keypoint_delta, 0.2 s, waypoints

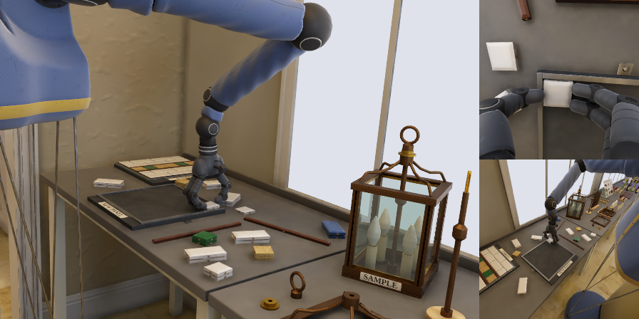R -70 529 1631, 6 100 5, -79 8 -61, 42, tips 0 -35 159, 15 29 160, -15 29 160. Base. Camera 553, 1 22 98, 100 -6 0

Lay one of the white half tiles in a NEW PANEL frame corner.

R504499502503500503496501498t500499501i500502500m500502500 B500500500
